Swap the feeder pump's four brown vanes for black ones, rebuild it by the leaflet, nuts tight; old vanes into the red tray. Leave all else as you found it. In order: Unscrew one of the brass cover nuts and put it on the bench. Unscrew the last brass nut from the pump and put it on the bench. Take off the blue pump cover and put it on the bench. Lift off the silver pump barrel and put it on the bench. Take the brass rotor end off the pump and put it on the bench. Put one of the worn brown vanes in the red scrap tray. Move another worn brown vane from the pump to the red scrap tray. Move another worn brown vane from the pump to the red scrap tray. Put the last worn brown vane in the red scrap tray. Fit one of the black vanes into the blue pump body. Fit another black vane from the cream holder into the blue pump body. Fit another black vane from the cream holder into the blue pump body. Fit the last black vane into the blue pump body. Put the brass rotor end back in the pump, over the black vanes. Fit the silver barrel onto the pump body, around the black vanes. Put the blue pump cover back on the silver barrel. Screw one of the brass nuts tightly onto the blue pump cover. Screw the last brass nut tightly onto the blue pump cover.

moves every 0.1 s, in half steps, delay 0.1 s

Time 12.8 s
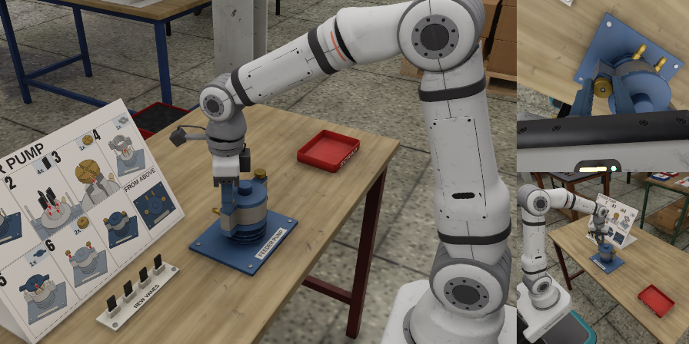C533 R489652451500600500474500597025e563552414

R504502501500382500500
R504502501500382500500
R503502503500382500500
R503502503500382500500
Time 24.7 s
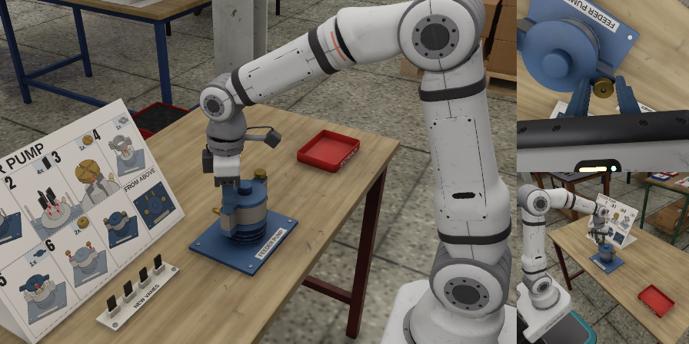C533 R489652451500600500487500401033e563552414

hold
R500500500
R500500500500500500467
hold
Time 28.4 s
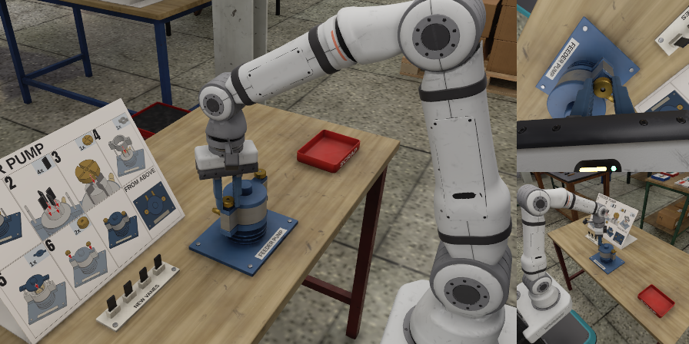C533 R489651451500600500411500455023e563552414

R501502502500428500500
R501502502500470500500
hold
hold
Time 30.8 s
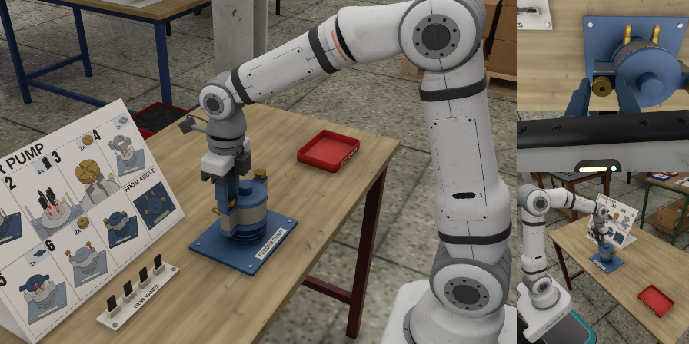C533 R489651451500600501558499581033e563552414

hold
hold
R502500499500500500467
hold
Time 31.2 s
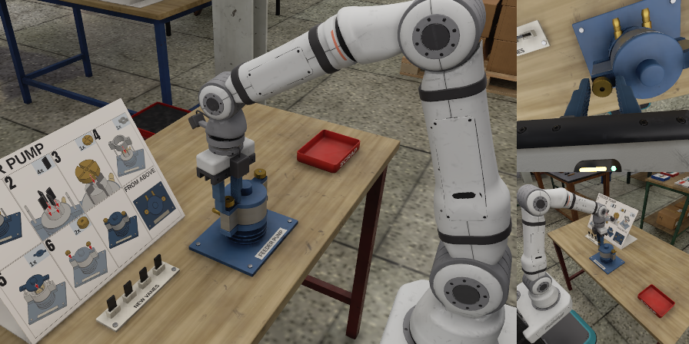C533 R489651451500600501567499574033e563552414

R500500500
hold
hold
hold
R500500502502492500500
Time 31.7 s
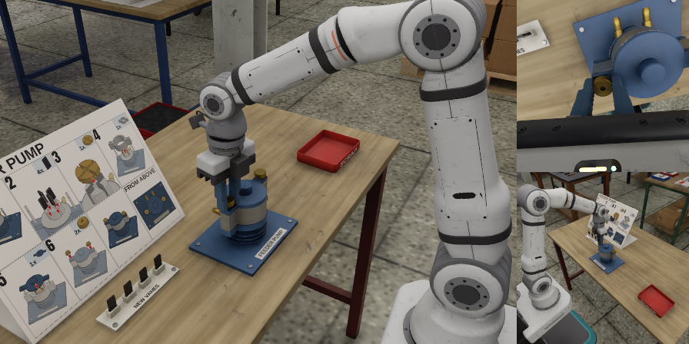C533 R489651451500600500567500574023e563552414

R500500502500456500500
R500500502500414500500
R500500502500392500500
R500500502500388500500
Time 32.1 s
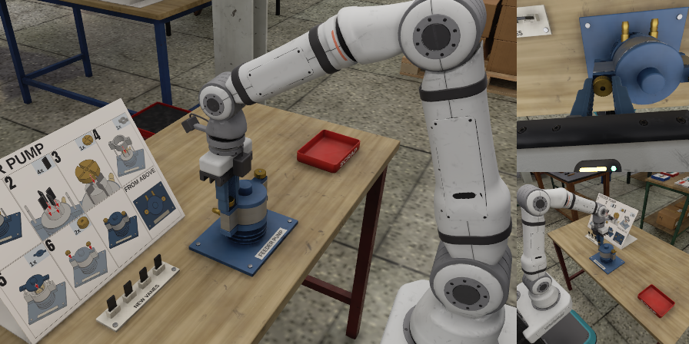C533 R489651451500600501534499594023e563552414

R500500500500388500500
R500500500500386500500
R500500500500386500500
R500500500500388500500
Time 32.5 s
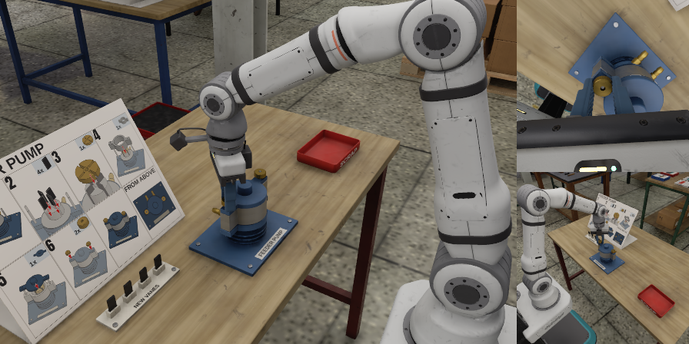C533 R489651451500600501456499590023e563552414

R500500500500388500500
R500500498500388500500
R500500498500388500500
R500500498500388500500
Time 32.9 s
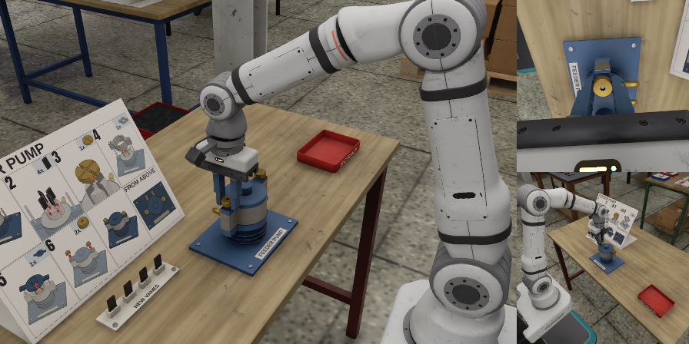C533 R489651452500600501405499531023e563552414

R502500499500386500500
R502500499500386498500
R502500499500388498500
R502500499500396498500
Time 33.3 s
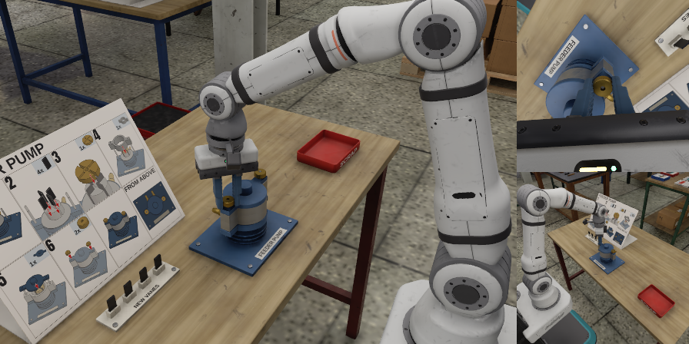C533 R489651452500600501412500453023e563552414

R504496499500432498500
R502494499498472500500
hold
hold
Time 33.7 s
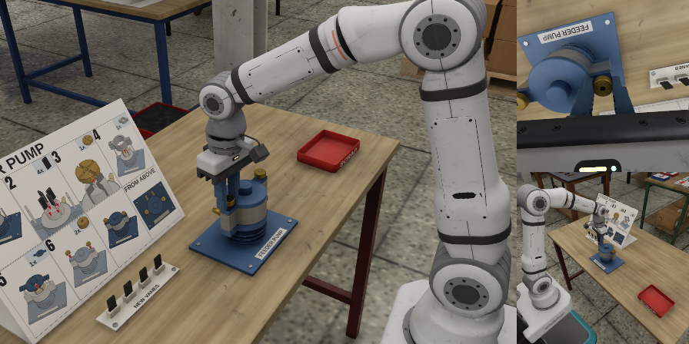C533 R489651451500600501437500422023e563552414

R502498499
hold
R502494499
R503478497500510500500
R500462492500522500500
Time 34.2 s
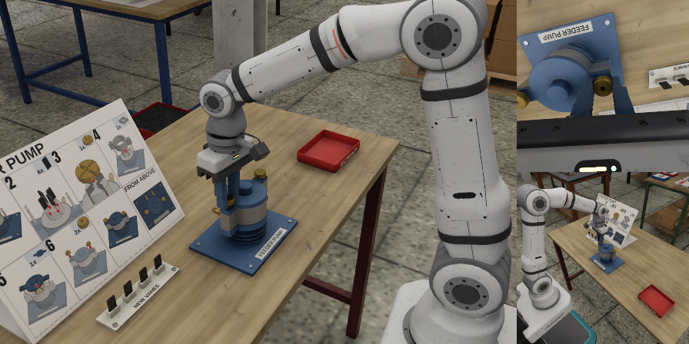C533 R489649451500600501436500423023e564551413

R492466465500546500500
R481486440500568500500
R479512425500580498500
R479530423500582500500
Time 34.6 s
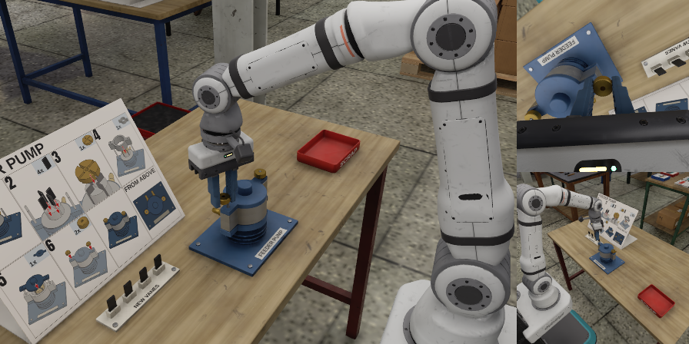C533 R486646441500600501410501456023e565551410

R480542427500582500500
R480548429500582500500
R482554438500582500500
R486564445500582502500
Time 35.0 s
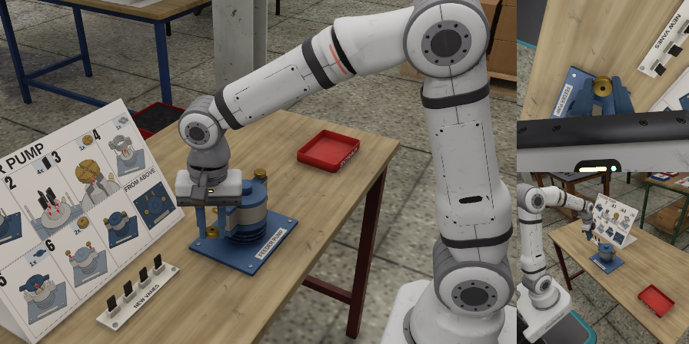C533 R482656427501600501401500513023e560552407

R490574463500582502500
R495582478500582502500
R498582491500580500500
R500578498500572500500
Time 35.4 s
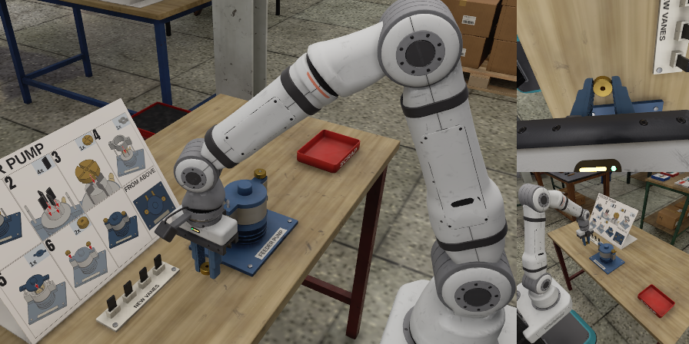C533 R480672421500600501424500565023e551555407

R500562500500548500500
R500544500500524502500
R500526500
R502516500
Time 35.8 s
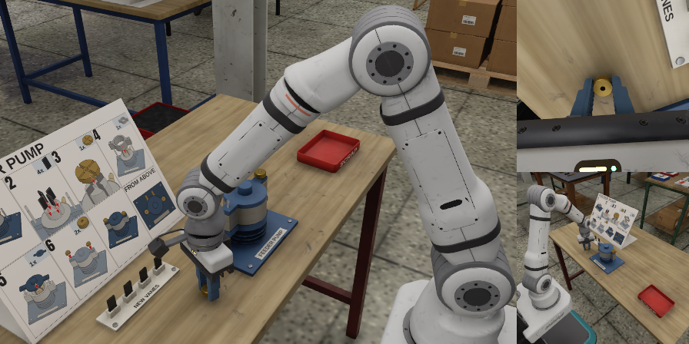C533 R480682421500600501441499581023e545558409

hold
hold
R502506500500500498515
hold
hold
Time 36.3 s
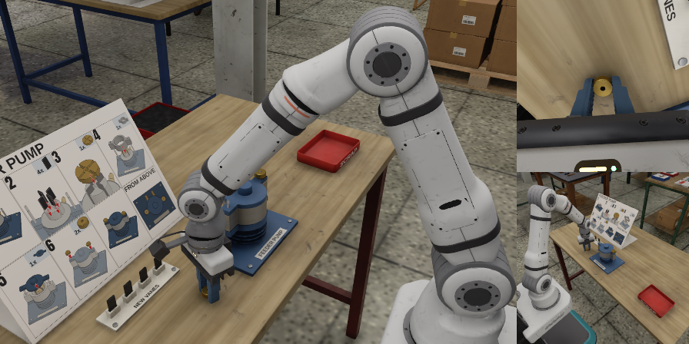C533 R480682421500600500441500581025e544558409

hold
R500502500
R500480500500506500500
R500452500500516500500
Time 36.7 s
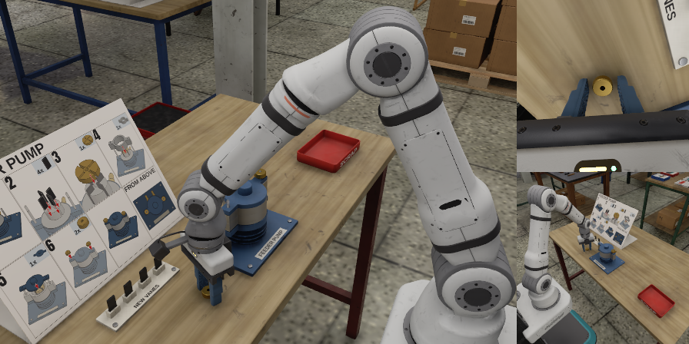C533 R480682421500600501442500581038e545558409

R500418500500540500500
R500400500500564500500
R500392500500578500500
R503392505500582500500
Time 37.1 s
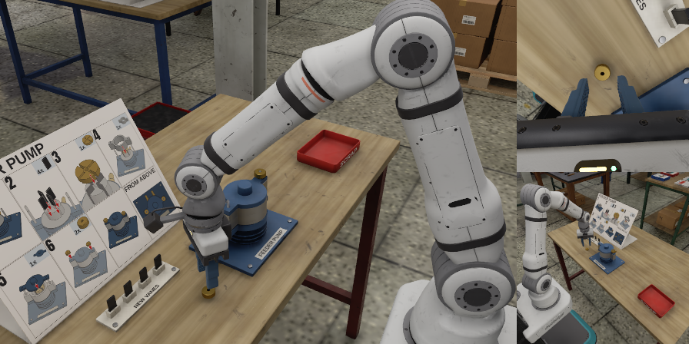C533 R480665421500600501471499596038e556553407

R511402529500582498500
R523420557500582498500
R534448582500582500500
R541470594500582500500
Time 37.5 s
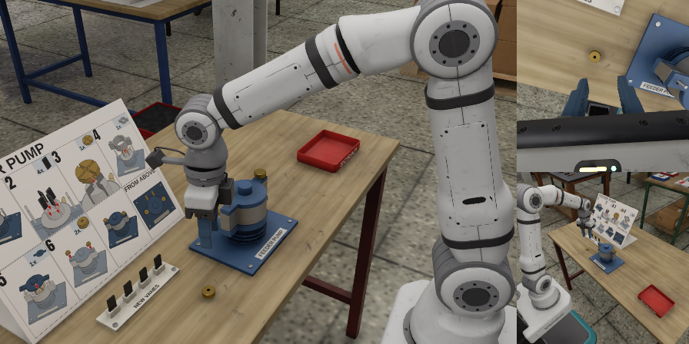C533 R483647429500600501529499596038e566550407

R544484601500584500500
R543488605500584500500
R545488603502582500500
R545488603502582499500
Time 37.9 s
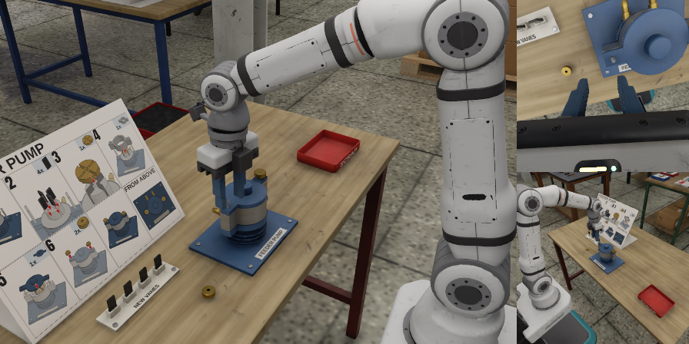C533 R493643450500600500578500563038e570550411

R545492603502582499500
R541500602500580500500
R538518591500576500500
R532536573500568500500
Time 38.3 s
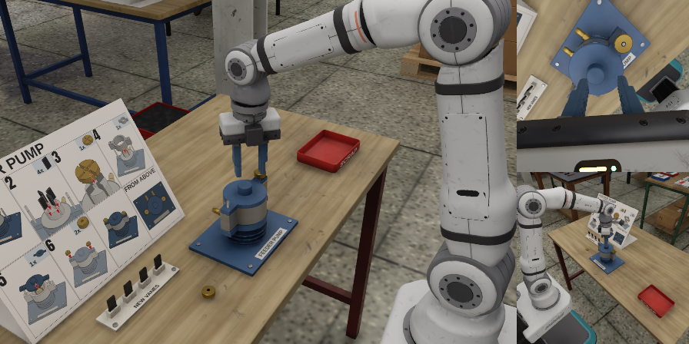C533 R502642470500600500600500510038e569551417

R519548541502546499500
R506546516502522499500
R502532500
R500516498
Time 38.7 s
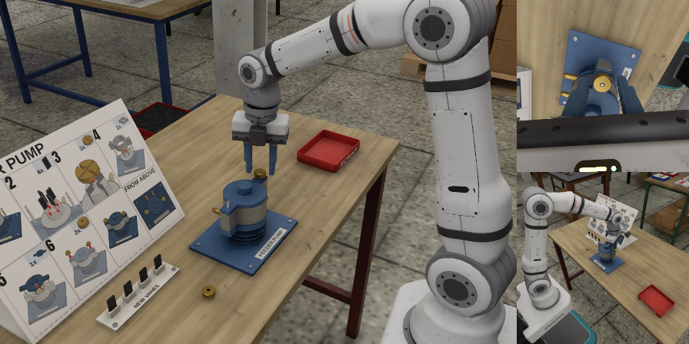C533 R505651478500600500598500481038e567552422

hold
R500502500
hold
R500500500
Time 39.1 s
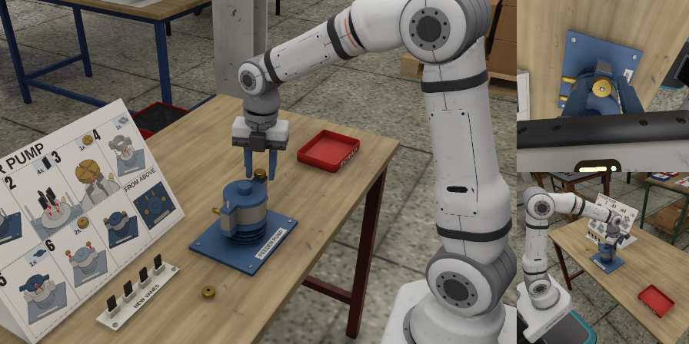C533 R505652478500600501598500482038e566552422

R500498500500500500462
hold
R500500500
hold
hold
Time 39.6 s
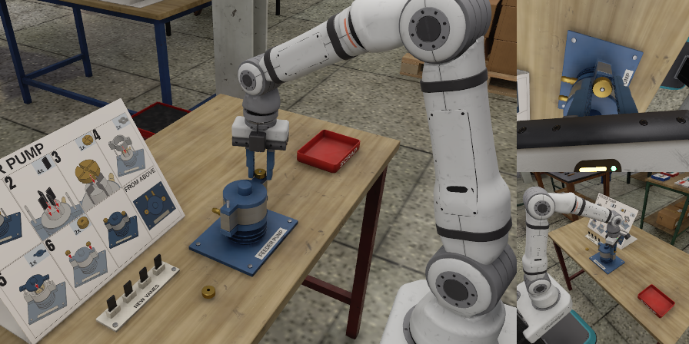C533 R505652478500600501598500482024e566552422

hold
R502500499500492500500
R502500499500456500500
R502500499500416500500
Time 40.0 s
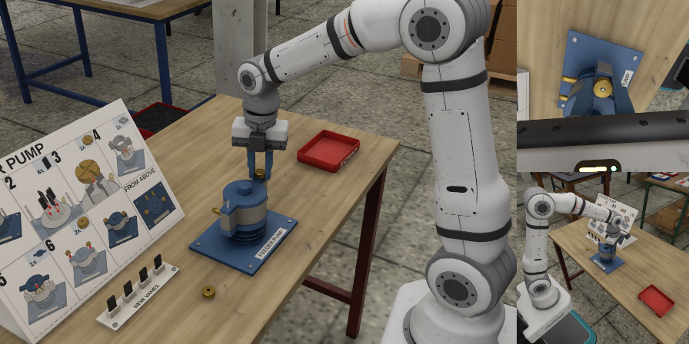C533 R505652478500600501600500493023e566552422

R502500499500394500500
R502500499500388500500
R502500499500388500500
R502500499500388500500
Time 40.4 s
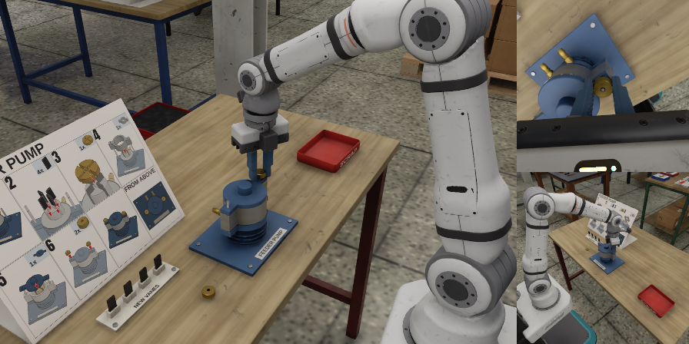C533 R505652478500600501577499564023e567552422

R502500499500388500500
R502500499500388500500
R502500499500386500500
R502500500500386498500
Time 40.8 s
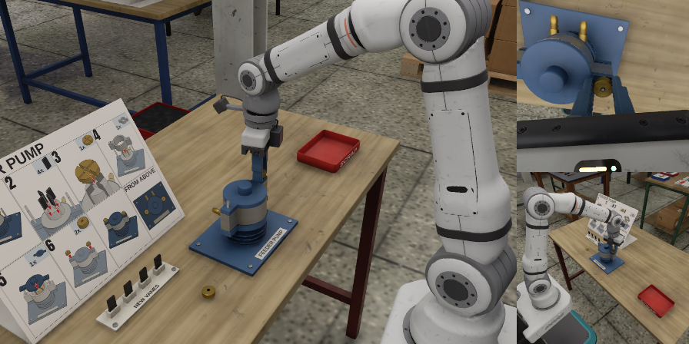C533 R505652478500600501509499600023e567552421

R502500500500388498500
R502500500500388498500
R502500500500388500500
R502500500500388500500
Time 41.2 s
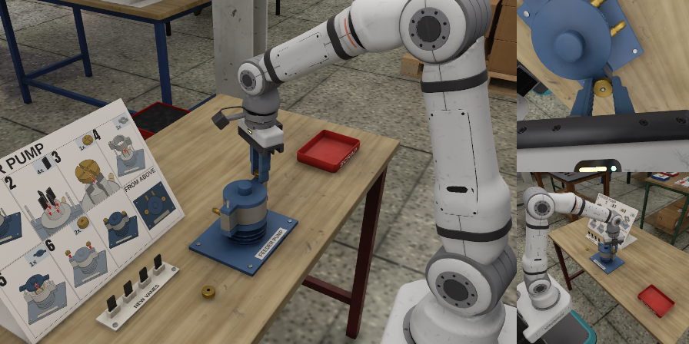C533 R505652478500600501435499576023e566552422

R502500500500390500500
R502500500500390500500
R502500500500388500500
R502500500500388500500
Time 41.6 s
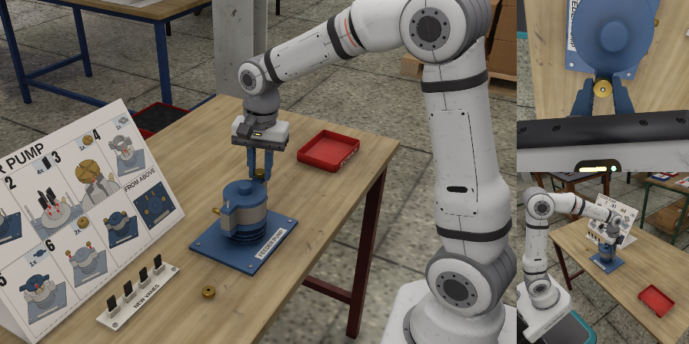C533 R505652478500600501400500507023e567552422

R502502500500388500500
R501502502500396500510
R501502502500434500500
R501502502502474500500
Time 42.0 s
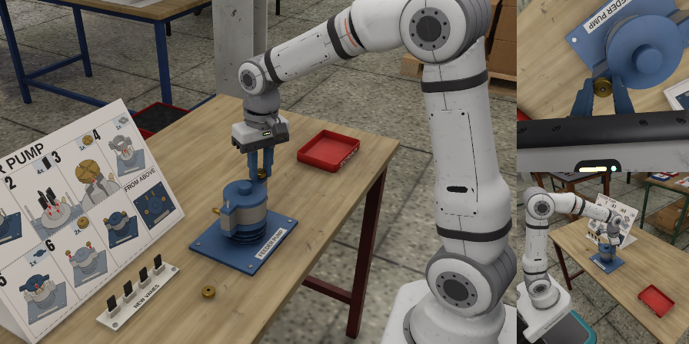C533 R505652478500600500417500444027e566552422

R500500500
R500500498500500500500
hold
hold
